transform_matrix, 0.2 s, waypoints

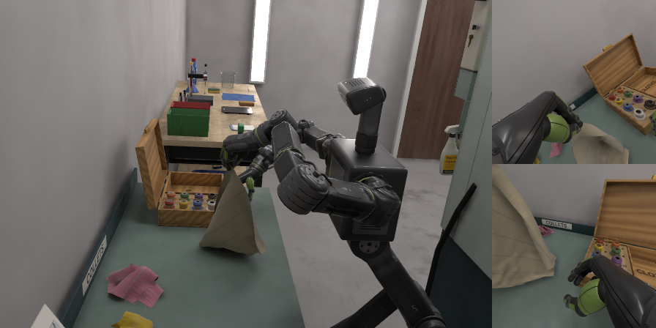R 383 -163 100, 0 57 -82, 100 8 5, 24, tips 15 27 124, 24 66 125, 6 66 125, -10 40 66, -22 39 59. L 436 26 316, 21 -22 -95, -95 18 -25, 0, tips 14 -42 124, 22 -45 124, 6 -47 126, -10 -43 56, -22 -42 51. Base. Camera 484 1286 792, -7 -93 -35, -100 5 7
right matrix: -0.090 0.996 -0.005 0.383 0.817 0.077 0.572 -0.163 0.570 0.047 -0.820 0.100; gripper: 0.024; thumb: 0.015 0.027 0.124; index: 0.024 0.066 0.125; middle: 0.006 0.066 0.125; ring: -0.010 0.040 0.066; little: -0.022 0.039 0.059
left matrix: -0.230 -0.951 0.209 0.436 -0.958 0.182 -0.223 0.026 0.174 -0.251 -0.952 0.316; gripper: 0.000; thumb: 0.014 -0.042 0.124; index: 0.022 -0.045 0.124; middle: 0.006 -0.047 0.126; ring: -0.010 -0.043 0.056; little: -0.022 -0.042 0.051
base: 0.000 0.000 0.000

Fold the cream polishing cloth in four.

right thumb: 0.015 0.026 0.124; ring: -0.010 0.040 0.065; little: -0.021 0.040 0.059
left matrix: -0.231 -0.950 0.210 0.438 -0.957 0.183 -0.224 0.021 0.175 -0.253 -0.952 0.339; thumb: 0.019 -0.073 0.107; index: 0.018 -0.032 0.117; middle: 0.004 -0.031 0.115; ring: -0.011 -0.043 0.056
